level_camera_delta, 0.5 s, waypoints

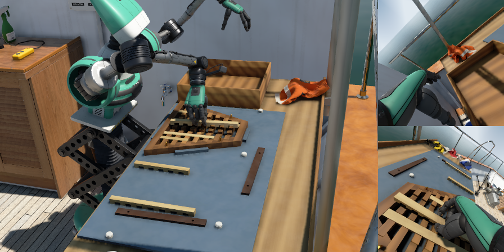R 13 767 1441, 15 99 -3, -29 1 -96, 0, tips 15 33 124, 22 62 125, 6 34 76, -13 62 122, -19 33 63. L 187 576 2001, 0 100 0, -95 0 32, 96, tips 15 12 123, 21 -106 124, 4 -106 125, -12 -107 122, -28 -104 102. Base. Camera 1677, -3 48 88, 100 6 0

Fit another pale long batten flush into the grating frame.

R500507500500500500501t500508498i499493498m500500501r500499500l500500500 L500500500500500500500 B500500500
